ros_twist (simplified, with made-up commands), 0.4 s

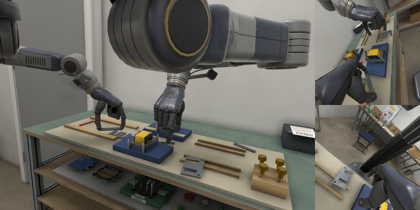R 384 -114 108, 8 0 -100, -99 -8 -7, 46, tips 15 5 125, 15 89 126, 6 43 75, -10 40 67, -22 39 60. L 377 120 85, -1 -1 -100, -64 77 -1, 43, tips 15 -7 124, 15 -85 126, 6 -45 63, -10 -43 56, -22 -42 51. Base. Camera -157 -336 329, 86 45 -23, 47 -88 4

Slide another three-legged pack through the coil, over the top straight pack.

right_twist: {linear: {x: -0.036, y: -0.158, z: -0.023}, angular: {x: -0.01, y: -0.16, z: 0.18}}
right_gripper: {position: 0.046}
right_thumb: {thumb_x: 0.000, thumb_y: 0.000, thumb_z: 0.000}
right_index: {index_x: 0.000, index_y: 0.000, index_z: 0.000}
right_middle: {middle_x: 0.000, middle_y: 0.000, middle_z: 0.000}
right_ring: {ring_x: 0.000, ring_y: 0.000, ring_z: 0.000}
right_little: {little_x: 0.000, little_y: 0.000, little_z: 0.000}
left_twist: {linear: {x: 0.016, y: -0.045, z: 0.041}, angular: {x: -0.06, y: -0.03, z: -1.47}}
left_gripper: {position: 0.028}
left_thumb: {thumb_x: 0.000, thumb_y: 0.000, thumb_z: 0.000}
left_index: {index_x: 0.000, index_y: 0.000, index_z: 0.000}
left_middle: {middle_x: 0.000, middle_y: 0.000, middle_z: 0.000}
left_ring: {ring_x: 0.000, ring_y: 0.000, ring_z: 0.000}
left_little: {little_x: 0.000, little_y: 0.000, little_z: 0.000}
cmd_vel: {linear: {x: 0.000, y: 0.000}, angular: {z: 0.000}}
